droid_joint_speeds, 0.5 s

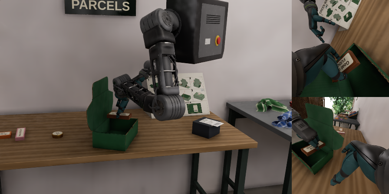R joints 59 55 -96 114 66 -25 28, 400 -66 179, -25 33 -91, 75 66 3, 71, tips 15 -12 123, 15 105 124, 6 44 74, -10 40 66. L joints -26 13 -15 128 21 -63 -54, 343 116 129, 27 12 -96, -42 91 0, 34, tips 15 -12 124, 15 -78 125, 7 -45 63, -10 -43 56. Torso joints 498. Base. Camera -607 1200 597, 57 -78 -25, -81 -59 3

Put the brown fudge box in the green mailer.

[0.00, 0.00, 0.00, 0.00, 0.00, 0.00, 0.00, 0.26, 0.000, 0.000, 0.000, 0.000, 0.000, 0.000, 0.000, 0.000, 0.000, 0.000, 0.000, 0.000, 0.02, 0.01, -0.03, -0.33, 0.05, 0.31, -0.10, 0.80, 0.000, 0.000, 0.000, 0.000, 0.000, 0.000, 0.000, 0.000, 0.000, 0.000, 0.000, 0.000, 0.001, 0.000, 0.000, 0.000]
